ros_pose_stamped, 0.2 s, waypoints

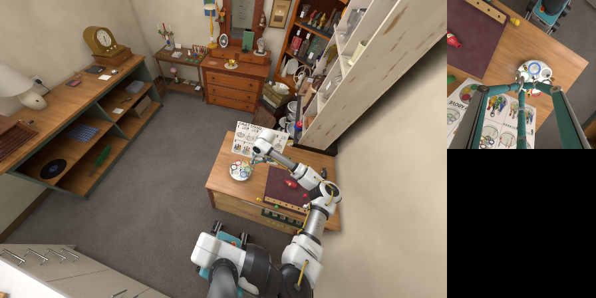R 593 5 1033, 0 7 -100, -3 100 7, 6, tips 0 -10 199, 8 3 199, -9 6 201. Base. Camera 46 19 1972, 51 20 -84, 37 -93 0
pose: {position: {x: 0.5926, y: 0.0046, z: 1.0328}, orientation: {x: -0.017, y: 0.999, z: 0.033, w: 0.002}}
gripper: {position: 0.0064}
thumb: {thumb_x: 0.0000, thumb_y: -0.0098, thumb_z: 0.1994}
index: {index_x: 0.0077, index_y: 0.0026, index_z: 0.1993}
middle: {middle_x: -0.0092, middle_y: 0.0057, middle_z: 0.2011}
base: {forward: 0.0000, left: 0.0000, turn_left: 0.000}

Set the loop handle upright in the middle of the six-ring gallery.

pose: {position: {x: 0.5918, y: 0.0675, z: 1.0393}, orientation: {x: -0.017, y: 0.999, z: 0.043, w: 0.006}}
gripper: {position: 0.0037}
thumb: {thumb_x: 0.0000, thumb_y: -0.0071, thumb_z: 0.1985}
index: {index_x: 0.0064, index_y: 0.0009, index_z: 0.1987}
middle: {middle_x: -0.0092, middle_y: 0.0050, middle_z: 0.2010}
base: {forward: 0.0000, left: 0.0001, turn_left: 0.000}
